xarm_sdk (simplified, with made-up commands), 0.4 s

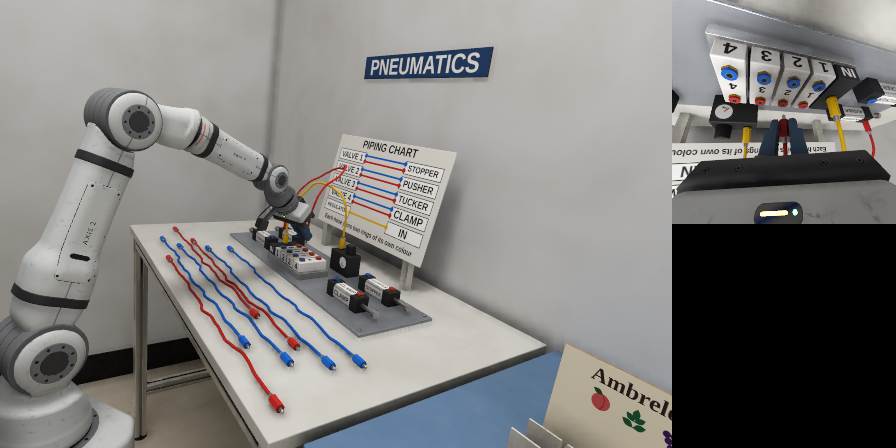R 687 -149 921, 65 -15 -74, 23 97 0, 13. Base. Camera -343 -658 1240, 90 37 -24, 40 -91 11
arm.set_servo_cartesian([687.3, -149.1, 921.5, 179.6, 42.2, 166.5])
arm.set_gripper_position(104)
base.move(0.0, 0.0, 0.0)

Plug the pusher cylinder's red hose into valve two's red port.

arm.set_servo_cartesian([687.2, -149.0, 909.3, 179.6, 42.2, 166.4])
arm.set_gripper_position(3)
base.move(-0.2, 0.0, 0.0)
